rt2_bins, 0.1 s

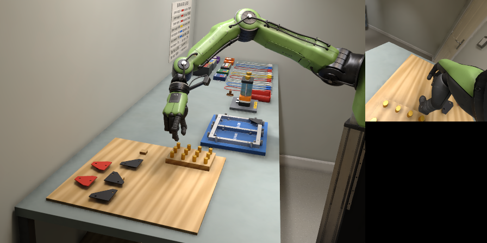R 532 -467 124, 2 17 -98, 95 32 7, 32, tips 15 15 114, 16 79 115, 6 43 73, -10 40 65. Base. Camera 1400 165 592, -76 -55 -36, -61 79 7

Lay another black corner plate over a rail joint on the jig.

0 130 125 123 126 120 118 193 128 133 127 129 123 127 128 128 127 128 128 127 128 128 128
